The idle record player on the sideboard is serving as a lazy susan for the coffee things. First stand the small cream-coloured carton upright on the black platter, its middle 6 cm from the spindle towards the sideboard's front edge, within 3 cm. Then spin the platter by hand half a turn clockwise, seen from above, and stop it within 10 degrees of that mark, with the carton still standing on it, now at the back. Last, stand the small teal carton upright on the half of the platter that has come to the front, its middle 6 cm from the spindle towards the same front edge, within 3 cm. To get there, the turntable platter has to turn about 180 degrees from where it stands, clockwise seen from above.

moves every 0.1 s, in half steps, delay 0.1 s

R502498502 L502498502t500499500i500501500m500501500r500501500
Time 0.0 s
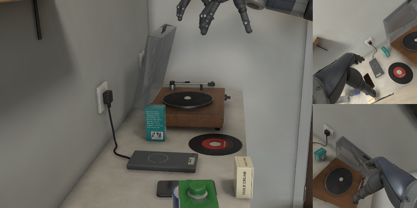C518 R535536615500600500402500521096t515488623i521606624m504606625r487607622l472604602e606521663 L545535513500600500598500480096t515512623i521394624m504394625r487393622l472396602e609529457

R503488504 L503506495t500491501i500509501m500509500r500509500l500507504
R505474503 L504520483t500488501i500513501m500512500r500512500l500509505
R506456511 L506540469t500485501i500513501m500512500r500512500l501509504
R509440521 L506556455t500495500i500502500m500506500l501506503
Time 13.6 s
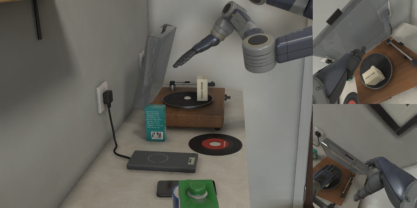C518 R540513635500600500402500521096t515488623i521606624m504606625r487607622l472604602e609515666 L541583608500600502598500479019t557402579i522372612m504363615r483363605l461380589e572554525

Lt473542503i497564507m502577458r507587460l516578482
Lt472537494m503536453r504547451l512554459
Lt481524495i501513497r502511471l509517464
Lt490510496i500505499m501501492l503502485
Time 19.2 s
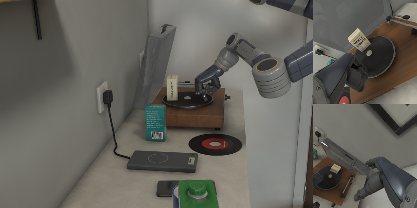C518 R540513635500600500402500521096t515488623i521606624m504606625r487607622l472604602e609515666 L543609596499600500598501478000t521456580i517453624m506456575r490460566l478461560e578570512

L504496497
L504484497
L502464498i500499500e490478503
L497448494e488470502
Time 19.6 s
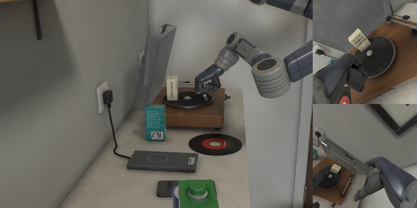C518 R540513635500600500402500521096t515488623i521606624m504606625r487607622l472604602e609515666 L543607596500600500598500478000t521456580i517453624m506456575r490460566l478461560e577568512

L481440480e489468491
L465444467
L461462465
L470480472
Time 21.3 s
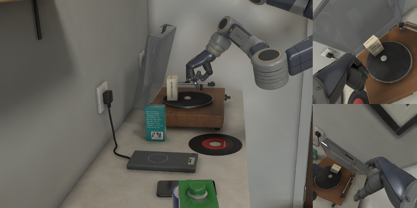C518 R540513635500600500402500521096t515488623i521606624m504606625r487607622l472604602e609515666 L534594589500600500598500478000t521456580i517452624m506456575r490460566l478461560e576562508

Lt497519538i500465504m499491532r499499524l501503514
Lt495542539i502455500m498462546r498473549l499490538
Lt495551523i505461496m498441536r498445548l495456545
Lm499450516r499438526l494435525
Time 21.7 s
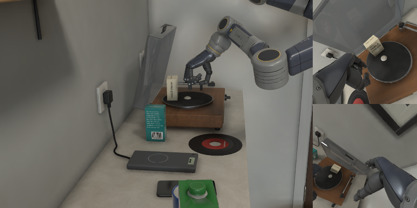C518 R540513635500600500402500521096t515488623i521606624m504606625r487607622l472604602e609515666 L534594589500600500598500478048t517484623i518409628m505433618r489448608l477459590e576562508

Lt499517498m500476501r500465505l497451504
Lt500507498m500492499r500484498l499476493
Lr500493499l499491496
hold
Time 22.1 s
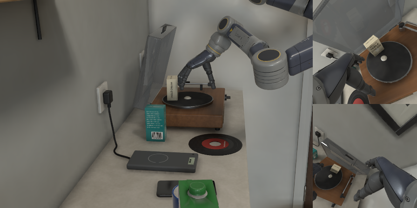C518 R540513635500600500402500521096t515488623i521606624m504606625r487607622l472604602e609515666 L534594589500600500598500478096t515511623i521395624m504395625r488397622l473399604e576562508

Lt500497501i500501500m500501500r500500499l499500500
L501488494t500493501i500505501m500505500r500504500l500504502
L498470488t500496501i500506501r500505500
L487460465t500497501i500503501m500501500r500505500
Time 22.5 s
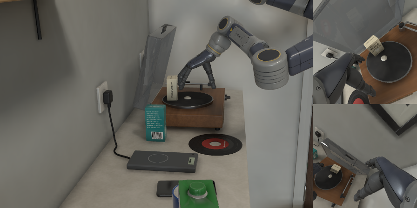C518 R540513635500600500402500521096t515488623i521606624m504606625r487607622l472604602e609515666 L534593588500600500598500478094t515507624i521398625m504398625r488397622l472401605e575561507

L471462437t500494501i500504501m500501500e506482455
L460472415t500499500i499500500m500501500e514488440
L454486403t500496501i500502500m500502500e523498432
L448494402t500491501i500505500m500503500
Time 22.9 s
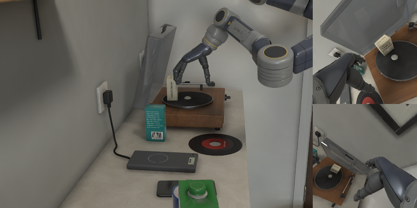C518 R540513635500600500402500521096t515488623i521606624m504606625r487607622l472604602e609515666 L527586574500600500598500478089t515504625i521402626m504399625r488401622l473403606e578558495

L439498408t500486502i500507501m500504500
L423500426t500489501i500505501m500504500
L408500448t500510498i500494499m500499500
L406506477e482482529
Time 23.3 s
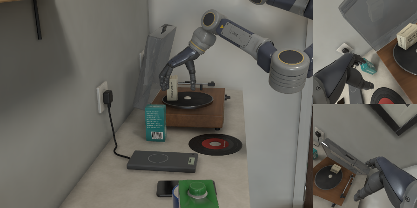C518 R540513635500600500402500521096t515488623i521606624m504606625r487607622l472604602e609515666 L511586556500600500598500478071t515492627i521408627m504404625r488401622l473403606e581558490

L411516502e474480548
L437528511e480492545
L471534510
L495528505
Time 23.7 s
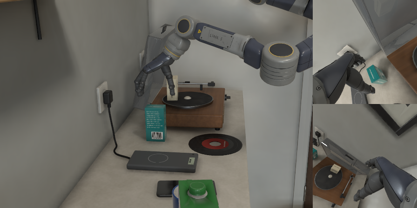C518 R540513635500600500402500521096t515488623i521606624m504606625r487607622l472604602e609515666 L495590555501600500598499478089t515505624i521401625m504401625r488401622l472403606e577556497

hold
hold
L502498502
Lt500499500i500501500m500501500r500501500l500501500
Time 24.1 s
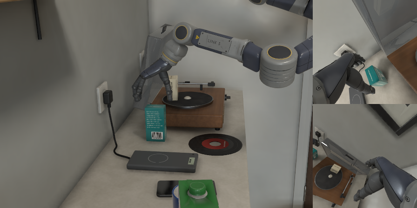C518 R540513635500600500402500521096t515488623i521606624m504606625r487607622l472604602e609515666 L494593555500600500598500478089t515505624i521401625m504401625r488401622l472403606e577557497

L502510502t500498500r500504500
L502526502t500493501i500504501m500502500
L502542502500498500500t500498500i500501500m500501500
L502556502t500494501i500504501m500502500
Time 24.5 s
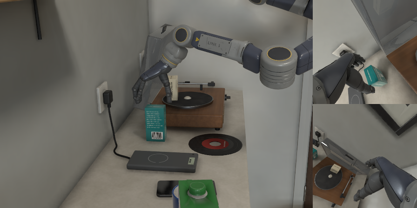C518 R540513635500600500402500521096t515488623i521606624m504606625r487607622l472604602e609515666 L494597556500600500598500479083t515501625i521403626m504402625r488404621l473407608e578560498

L504554499t500501499i500501499m500502500
L504542499t500497500i500501500
L502522500t500502499m500501500
L502508500t500502500
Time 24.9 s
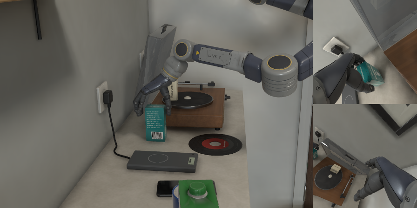C518 R540513635500600500402500521096t515488623i521606624m504606625r487607622l472604602e609515666 L494608556500600500598500479079t515499625i521405626m504404625r488405622l473407608e579565498

hold
Lt500499500i500499500m500501500r500501500l499499500
Lt500490500i500507500m500509500r500509500l499510501
Lt500489500i500510500m500512500r499512500l499512501
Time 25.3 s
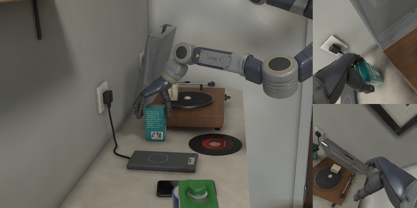C518 R540513635500600500402500521096t515488623i521606624m504606625r487607622l472604602e609515666 L494608556500600500598500479076t515498625i521406626m504407625r488408622l473410609e579565498

Lt500489500i500510500m500512500r499512500l500512500
Lt500502500i500510500m500512500r500511500l500505500
Li500510500m500501500r500505500
Lt500495500i500498500r501500500l500496500
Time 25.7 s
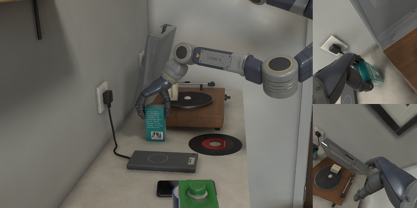C518 R540513635500600500402500521096t515488623i521606624m504606625r487607622l472604602e609515666 L494608556500600500598500479062t515496625i521419626m504419626r487422622l472422609e579565498

Lt500486499i500497499m500499499r500498500
Lt500480499i500500499m500503499
Lt501486499i500505499m500505499
Lt500487499i500510500m500510499r500503500l500503500
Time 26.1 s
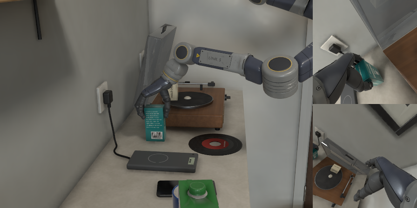C518 R540513635500600500402500521096t515488623i521606624m504606625r487607622l472604602e609515666 L494608556500600500598500479059t515489624i521415625m504416625r488420622l472418609e580565498

Li500510500
hold
Lt500485499m500507499
hold
hold
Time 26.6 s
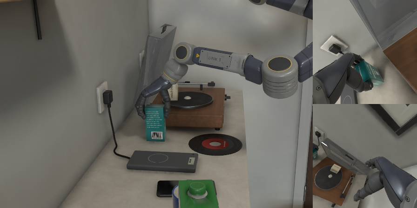C518 R540513635500600500402500521096t515488623i521606624m504606625r487607622l472604602e609515666 L494608556500600500598500479058t515491624i521418626m504418625r488423622l472421609e579565498

L502496500
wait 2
L502476500e494484499
L504454499e492474497
L506424501e490464497
L512402500e489456495
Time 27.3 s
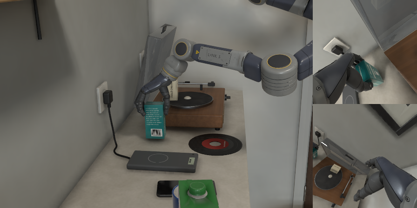C518 R540513635500600500402500520096t515488623i521606624m504606625r487607622l472604602e609515666 L494602556500600500598500479058t515491624i521418626m504418625r488423622l472421609e578561497

L526392496e492456489
L542400494e499466482
L568434497e510484468
L592468507e517502463
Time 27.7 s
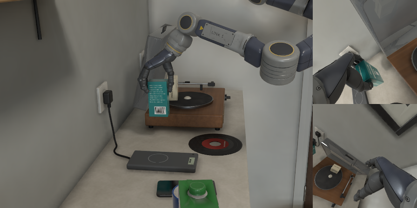C518 R540513635500600500402500521096t515488623i521606624m504606625r487607622l472604602e609515666 L501581555499600500598501479058t515491624i521418626m504418625r488423622l472421609e578554492

L594488535e508508487
L582494565e493506519
L571498587e481498541
L564500596e477492552
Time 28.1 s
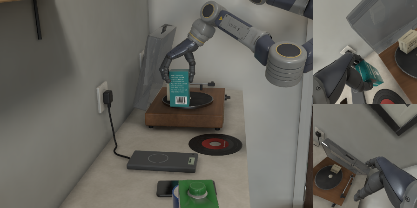C518 R540513635500600500402500521096t515488623i521606624m504606625r487607622l472604602e609515666 L519579564500600500598500479058t515491624i521418626m504418625r488423622l472421609e578555493

L558498599e475490566
L554496597e476490574
L550496598e479488582
L546498597e485492581
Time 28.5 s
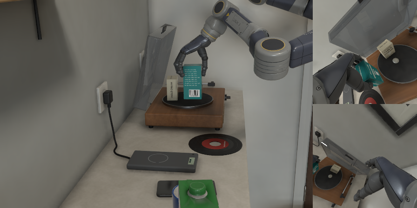C518 R540513635500600500402500521096t515488623i521606624m504606625r487607622l472604602e609515666 L531580586500600500598500479058t515491624i521418626m504418625r488423622l472421609e573553509

L543504593e491494578
L540512583e496496573
L528518559e501506548
L516520530502500500500e502508526
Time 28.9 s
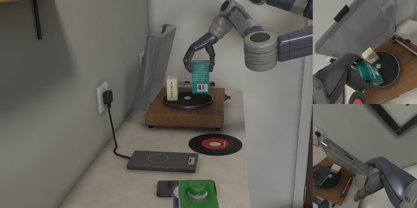C518 R540513635500600500402500521096t515488623i521606624m504606625r487607622l472604602e609515666 L540582605500600500598500479058t515491624i521418626m504418625r488423622l472421609e572552524

L507512509
hold
L502496498
hold
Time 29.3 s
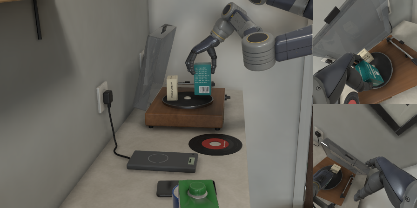C518 R540513635500600500402500521096t515488623i521606624m504606625r487607622l472604602e609515665 L541585608500600500598500479058t515491624i521418626m504418625r488423622l472421609e572553525

L502498498
L502506498
L501514496
L501516496
